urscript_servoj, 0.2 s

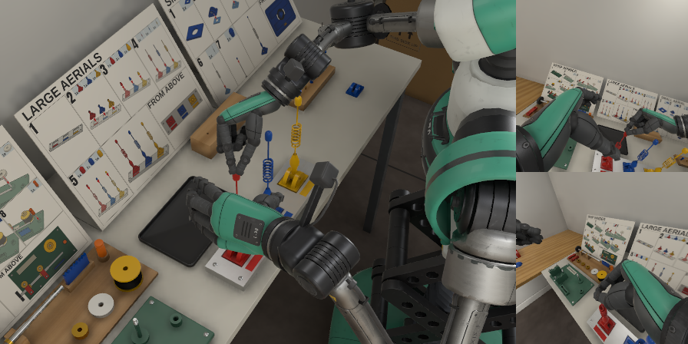R joints 68 27 -60 122 42 -71 91, 443 113 271, -5 67 -74, 100 9 2, 0, tips 18 40 124, 18 51 126, 6 44 68, -10 41 61, -21 40 55. L joints 9 40 37 137 85 -79 49, 406 245 372, 21 -80 -57, -98 -14 -17, 96, tips 15 12 123, 21 -106 124, 4 -106 125, -13 -107 122, -28 -104 102. Torso joints 237. Base. Camera 259 802 1081, 13 -64 -76, -98 -20 0
servoj([1.1784, 0.4756, -1.0517, 2.1249, 0.7319, -1.2342, 1.5855]) # right
rq_move(255) # right
set_thumb([0.018, 0.040, 0.124]) # right
set_index([0.018, 0.051, 0.126]) # right
set_middle([0.006, 0.044, 0.068]) # right
set_ring([-0.010, 0.041, 0.061]) # right
set_little([-0.021, 0.040, 0.055]) # right
servoj([0.1602, 0.7017, 0.6501, 2.3908, 1.4772, -1.3861, 0.8537]) # left
rq_move(0) # left
set_thumb([0.015, 0.012, 0.123]) # left
set_index([0.021, -0.106, 0.124]) # left
set_middle([0.004, -0.106, 0.125]) # left
set_ring([-0.013, -0.107, 0.122]) # left
set_little([-0.028, -0.104, 0.102]) # left
set_torso([0.237])
set_base([0.000, 0.000, 0.0000])

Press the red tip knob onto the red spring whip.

servoj([1.2039, 0.4645, -1.0346, 2.1176, 0.7686, -1.2741, 1.5779]) # right
set_thumb([0.016, 0.048, 0.122]) # right
set_index([0.019, 0.041, 0.122]) # right
servoj([0.1639, 0.7047, 0.6511, 2.3914, 1.4791, -1.3872, 0.8571]) # left
set_base([0.000, 0.000, 0.0001])
